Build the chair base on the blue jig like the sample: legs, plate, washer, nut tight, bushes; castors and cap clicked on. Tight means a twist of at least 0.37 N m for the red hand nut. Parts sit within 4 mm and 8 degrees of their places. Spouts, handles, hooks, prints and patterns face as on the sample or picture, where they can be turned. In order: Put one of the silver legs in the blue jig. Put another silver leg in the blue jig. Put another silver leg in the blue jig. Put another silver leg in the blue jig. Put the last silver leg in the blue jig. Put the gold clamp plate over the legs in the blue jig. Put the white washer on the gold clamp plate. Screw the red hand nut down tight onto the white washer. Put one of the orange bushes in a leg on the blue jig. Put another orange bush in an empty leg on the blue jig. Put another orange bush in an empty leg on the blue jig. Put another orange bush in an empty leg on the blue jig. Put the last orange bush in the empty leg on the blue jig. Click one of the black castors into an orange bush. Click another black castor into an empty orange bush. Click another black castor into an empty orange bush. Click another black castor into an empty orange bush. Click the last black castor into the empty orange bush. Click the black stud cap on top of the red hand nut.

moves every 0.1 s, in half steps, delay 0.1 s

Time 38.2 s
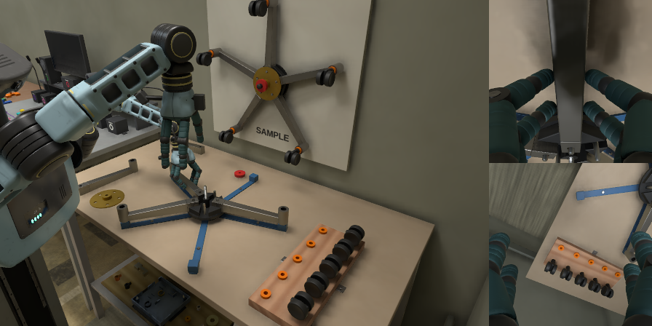C528 R464580419500600500515500599112t519434631i519566631m481566631r481434631e408561382 L443666528513597479584500554033t519524631i519475631m481475631r481525631e364587551

L497464500i500499500
L499448513500498500500
L499440531503496500500
L500442562506494500500e484500497
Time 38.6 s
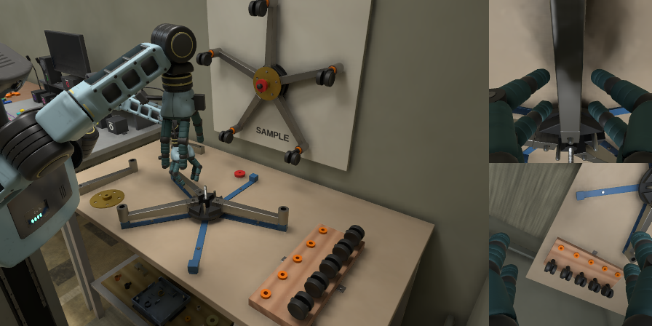C528 R464580419500600500515500599112t519434631i519566631m481566631r481434631e408561382 L443660529514597479584500555038t519527631i519473631m481473631r481527631e361585550

L500450592510492501500
L497464613510490501500
L492476625513486501500
L486488628516486501500
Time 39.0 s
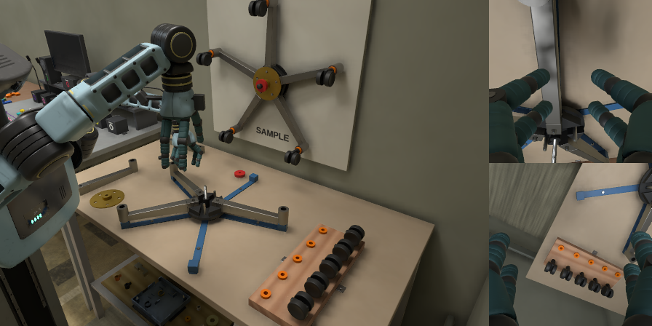C528 R464580419500600500515500599112t519434631i519566631m481566631r481434631e408561383 L443652545514598484581498559038t519527631i519473631m481473631r481527631e359585550

L484496628517484502500
L478504628518484501500e503506503
L474510627517484499500
L469514626517484499500
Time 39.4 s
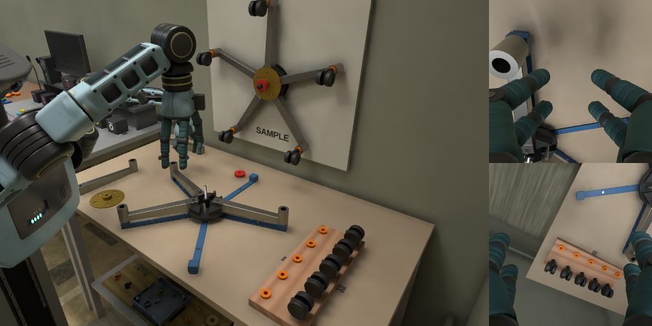C528 R465580419500600500515500599112t519434631i519566631m481566631r481434631e408561382 L440652567515599494575493566038t519527631i519473631m481473631r481527631e359585550

L465516625517482499500
L463518624520482499500
L462518625518484498500
L461520624518484498500
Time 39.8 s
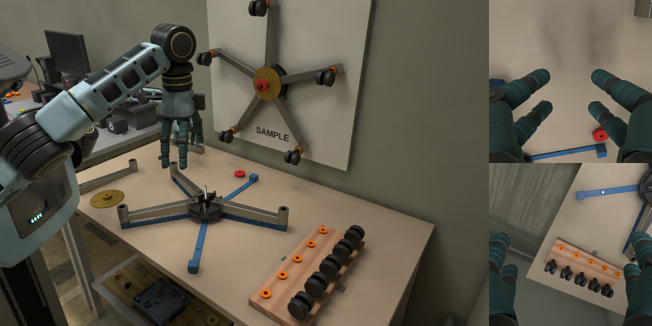C528 R464580419500600500515500599112t519434631i519566631m481566631r481434631e408561382 L435655589515599504568486572038t519527631i519473631m481473631r481527631e361586550

L459518625518484498500
L458518624518484498500
L459516622517486496500
L460516618515488498500
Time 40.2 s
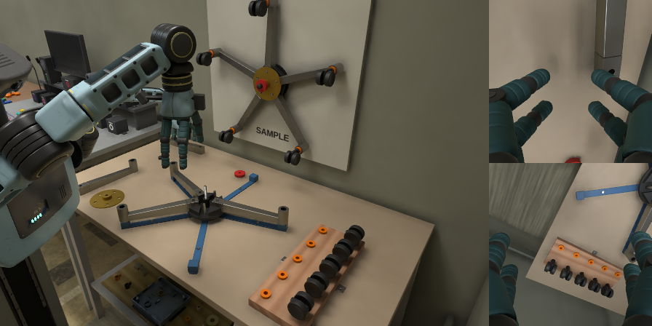C528 R465580419500600500515500599112t519434631i519566631m481566631r481434631e408561382 L429658611516598514561479576038t519527631i519473631m481473631r481527631e366589552

L461514611515488498500
L468512592513490498500
L475508566510492498500
L485504538
